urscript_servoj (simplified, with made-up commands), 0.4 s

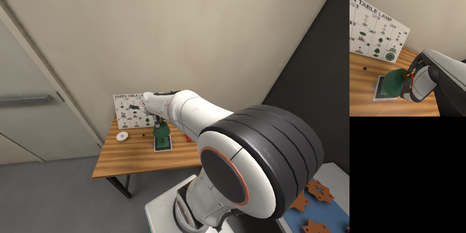R joints -1 -11 130 -53 48 61, 521 -68 243, 0 1 -100, 71 -71 0, 19, tips 24 38 155, 24 95 157, 9 62 105, -14 57 94, -30 56 84. Torso joints 485. Camera 13 116 797, 64 -36 -68, -49 -87 0
servoj([-0.0234, -0.1851, 2.2645, -0.9291, 0.8324, 1.0625])
rq_move(219)
set_thumb([0.024, 0.038, 0.155])
set_index([0.024, 0.095, 0.157])
set_middle([0.009, 0.062, 0.105])
set_ring([-0.014, 0.057, 0.094])
set_little([-0.030, 0.056, 0.084])
set_torso([0.485])

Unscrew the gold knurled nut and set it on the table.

servoj([-0.1480, 0.0778, 1.9897, -1.1035, 1.5139, 1.5470])
rq_move(220)
set_thumb([0.024, 0.039, 0.155])
set_middle([0.009, 0.062, 0.106])
